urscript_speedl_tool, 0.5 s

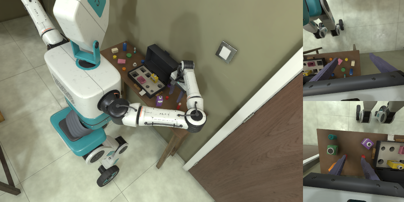R 269 875 672, 1 100 2, -61 -1 80, 61. L -272 719 1059, 0 100 0, -70 0 71, 128. Base. Camera 980, 11 81 58, 99 -14 0

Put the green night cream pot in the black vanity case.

speedl(in_tool([0.013, -0.200, 0.024, 0.00, 0.03, 0.06]), a=5) # right
rq_move(134) # right
speedl(in_tool([0.000, 0.000, 0.000, 0.00, 0.00, 0.00]), a=5) # left
rq_move(0) # left
set_base([0.000, 0.000, 0.000])
